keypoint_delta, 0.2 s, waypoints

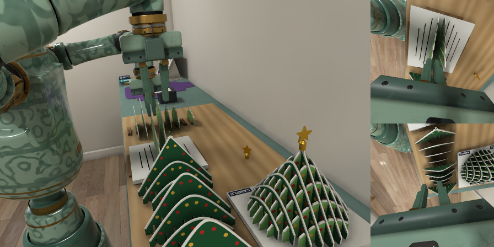R -68 134 490, -1 100 1, 96 1 28, 24. L -137 276 801, 2 100 0, 97 -2 26, 6. Base. Camera 472, -3 38 93, 100 8 0

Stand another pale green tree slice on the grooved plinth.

R500500501 L490481530505501500496501498 B500500500
